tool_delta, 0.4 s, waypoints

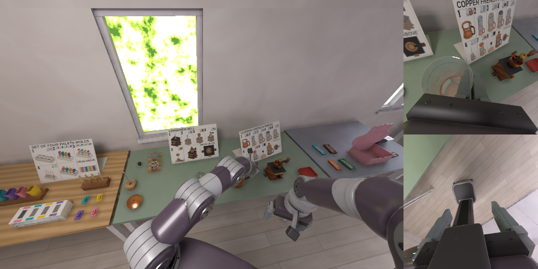R 287 582 196, 0 100 0, 93 0 -37, 94. L 306 759 609, 25 64 72, 94 0 -33, 10. Base. Camera 1867, 0 65 76, 100 0 0

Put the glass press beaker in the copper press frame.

R499500500500500500500 L469501527500500500490
